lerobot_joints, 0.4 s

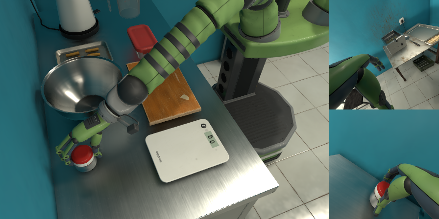R joints 33 46 -49 70 -16 8 51, 423 -991 48, 2 -27 -96, 8 -96 28, 67, tips 15 1 146, 23 83 144, 6 84 144. L joints -51 25 -13 98 -45 46 61, 578 -47 284, 0 0 -100, -100 0 0, 118, tips 15 27 141, 23 -110 144, 6 -110 144. Torso joints 494. Camera 864 -924 722, -60 23 -77, 35 93 1
{"right_j1.pos": 32.6, "right_j2.pos": 46.4, "right_j3.pos": -49.3, "right_j4.pos": 69.6, "right_j5.pos": -16.4, "right_j6.pos": 8.4, "right_j7.pos": 50.7, "right_grip.pos": 57, "right_thumb_x.pos": 15.0, "right_thumb_y.pos": 1.3, "right_thumb_z.pos": 145.7, "right_index_x.pos": 23.2, "right_index_y.pos": 82.8, "right_index_z.pos": 143.9, "right_middle_x.pos": 6.0, "right_middle_y.pos": 84.2, "right_middle_z.pos": 144.0, "left_j1.pos": -50.7, "left_j2.pos": 25.2, "left_j3.pos": -13.5, "left_j4.pos": 98.2, "left_j5.pos": -44.9, "left_j6.pos": 46.4, "left_j7.pos": 61.4, "left_grip.pos": 100, "left_thumb_x.pos": 15.1, "left_thumb_y.pos": 27.5, "left_thumb_z.pos": 140.9, "left_index_x.pos": 23.2, "left_index_y.pos": -110.2, "left_index_z.pos": 143.8, "left_middle_x.pos": 6.1, "left_middle_y.pos": -110.3, "left_middle_z.pos": 143.7, "t1.pos": 494.1}

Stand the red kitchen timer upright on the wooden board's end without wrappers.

{"right_j1.pos": 13.9, "right_j2.pos": 43.7, "right_j3.pos": -66.7, "right_j4.pos": 82.7, "right_j5.pos": -18.3, "right_j6.pos": 12.7, "right_j7.pos": 62.2, "right_grip.pos": 44, "right_thumb_x.pos": 15.4, "right_thumb_y.pos": 13.7, "right_thumb_z.pos": 147.7, "right_index_x.pos": 22.3, "right_index_y.pos": 71.8, "right_index_z.pos": 142.5, "right_middle_x.pos": 6.0, "right_middle_y.pos": 77.4, "right_middle_z.pos": 142.7, "left_j1.pos": -50.7, "left_j2.pos": 25.2, "left_j3.pos": -13.5, "left_j4.pos": 98.3, "left_j5.pos": -44.9, "left_j6.pos": 46.3, "left_j7.pos": 61.5, "left_grip.pos": 100, "left_thumb_x.pos": 15.1, "left_thumb_y.pos": 27.5, "left_thumb_z.pos": 140.9, "left_index_x.pos": 23.2, "left_index_y.pos": -110.2, "left_index_z.pos": 143.8, "left_middle_x.pos": 6.1, "left_middle_y.pos": -110.3, "left_middle_z.pos": 143.7, "t1.pos": 494.5}
